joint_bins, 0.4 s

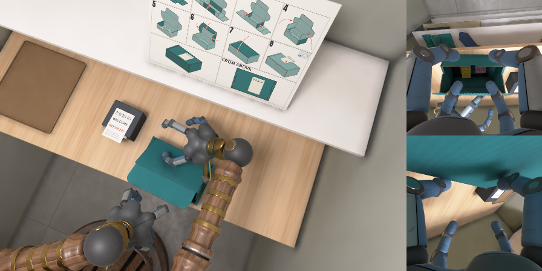R joints 32 27 -34 58 60 -83 -84, 708 -182 132, 5 70 -71, 25 68 69, 119, tips 0 -70 179, 70 0 179, 0 69 179, -69 0 179. L joints -46 9 -9 100 -8 -101 4, 438 -183 203, 20 -2 -98, -64 76 -14, 82, tips 0 50 179, 51 0 179, 0 -51 179, -50 0 179. Torso joints 644. Base. Camera 534 -343 1134, 21 8 -97, 35 -94 0

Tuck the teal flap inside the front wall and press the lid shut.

128 128 128 129 128 128 128 156 128 128 128 128 128 128 128 128 128 128 128 128 131 132 129 114 129 139 125 106 128 128 128 128 128 128 128 128 128 128 128 128 128 128 128 128
